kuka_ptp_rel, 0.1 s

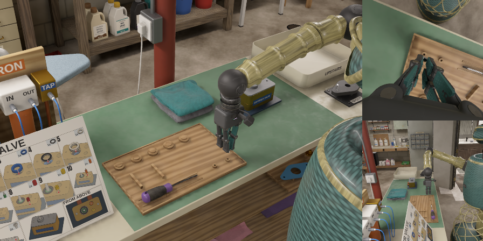R joints 110 39 73 127 100 77 -94, 556 -58 72, 0 0 -100, 2 100 0, 10. Torso joints 520. Base. Camera -243 816 1043, 61 -52 -60, -63 -77 3

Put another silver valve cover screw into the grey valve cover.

PTP_REL {A1 0.02, A2 -0.04, A3 0.11, A4 -0.02, A5 0.08, A6 0.10, A7 0.03}
GRIP(8.2)
